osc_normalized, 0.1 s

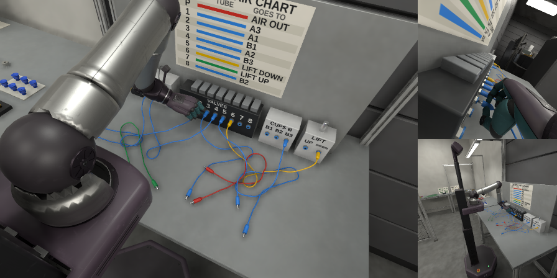R 574 13 932, 29 -35 -89, 2 -93 37, 1, tips 18 34 106, 19 55 108, 6 45 63, -10 43 56, -22 42 51. Base. Camera -39 -272 1584, 61 23 -76, 42 -90 7

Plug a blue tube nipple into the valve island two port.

[0.021, 0.003, 0.001, 0.000, 0.000, 0.000, 1.00, 0.000, 0.000, 0.000, 0.000, 0.000, 0.000, 0.000, 0.000, 0.000, 0.000, 0.000, 0.000, 0.000, 0.000, 0.000, 0.000, 0.000, 0.000]
